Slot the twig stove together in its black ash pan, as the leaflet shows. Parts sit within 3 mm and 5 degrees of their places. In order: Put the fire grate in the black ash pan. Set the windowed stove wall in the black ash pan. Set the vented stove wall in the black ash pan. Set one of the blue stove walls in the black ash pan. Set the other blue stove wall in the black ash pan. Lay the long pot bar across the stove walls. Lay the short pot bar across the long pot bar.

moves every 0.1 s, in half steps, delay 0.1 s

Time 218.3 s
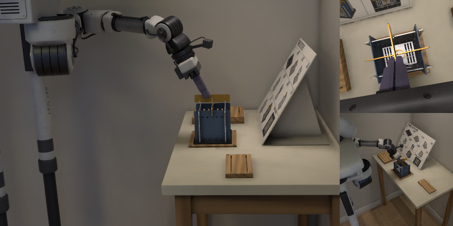C514 R524593670545589496491500400001e420536718

R500516500
R500516500
R500518498
R500520500
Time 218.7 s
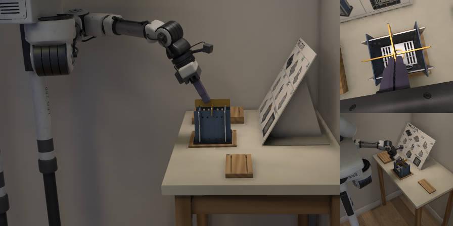C514 R524597670545589496491500400001e421538719

R500518500
hold
hold
R500500500
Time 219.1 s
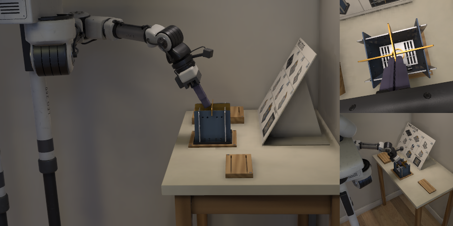C514 R524600670545589496491500400001e421540719

hold
R500500500500502500521
hold
R500500500500500500500
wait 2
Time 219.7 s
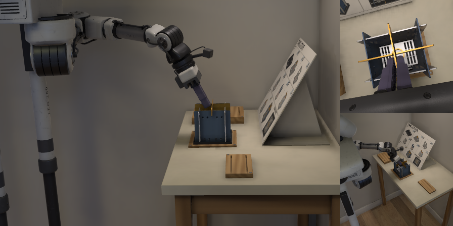C514 R524600670545589496491500400012e421540719

hold
R500496500
R500482500
R498464500
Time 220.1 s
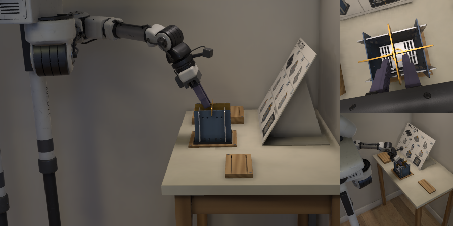C514 R524599669545589496491500400022e421540719

R490448502e485468495
R482438504
R472430505
R466428506500500500500
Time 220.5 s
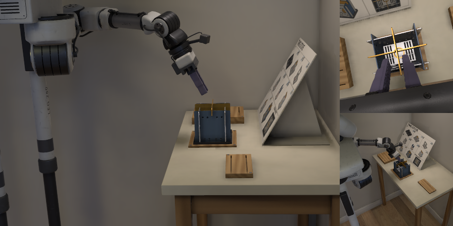C514 R521587670545589496491500400022e418534718

R470440505
R478458503e474482494
R490480500e486486495
hold
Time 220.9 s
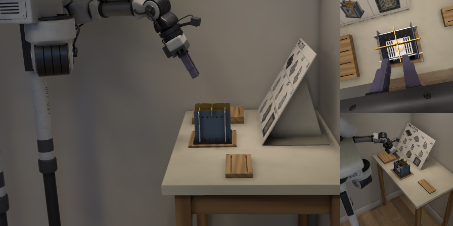C514 R515576670546589496491500400022e410530717

hold
R500500500
hold
hold
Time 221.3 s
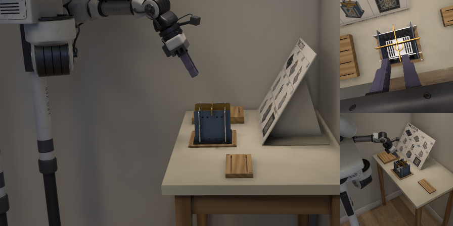C514 R515576670545589496491500400022e410529716

hold
hold
hold
hold
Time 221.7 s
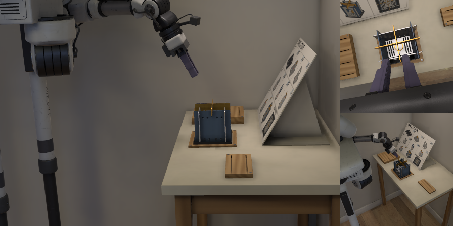C514 R515576670545589496491500400022e410529716

done
